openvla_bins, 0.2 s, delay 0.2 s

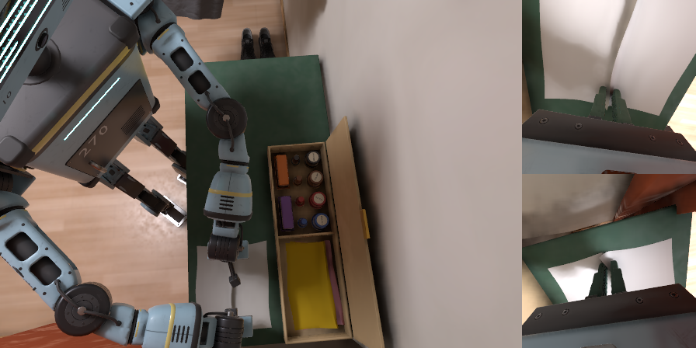R -78 435 943, 0 32 95, -100 5 -2, 8. L -90 245 996, 0 32 95, -100 4 -1, 12. Base. Camera 1039, 0 -27 -96

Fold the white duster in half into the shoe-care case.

128 128 128 128 127 128 13 128 128 128 128 128 127 15 128 128 128
